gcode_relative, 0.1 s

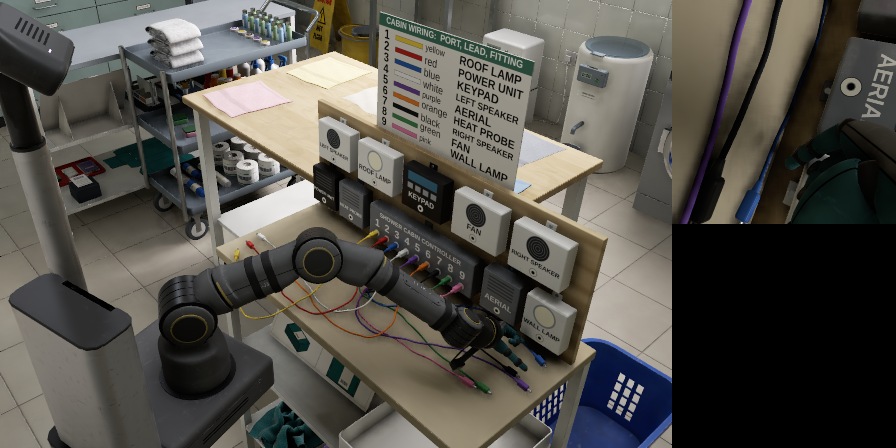R 508 -500 38, 28 -73 -63, 91 42 -9, 52, tips 12 -5 104, 12 84 105, 6 36 62. Base. Camera -546 -762 1054, 68 48 -56, 57 -82 -1

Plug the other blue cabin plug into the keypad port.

G91 G1 X4.0 Y-5.3 Z-4.0 A0.0 B0.0 C0.0 S52.7
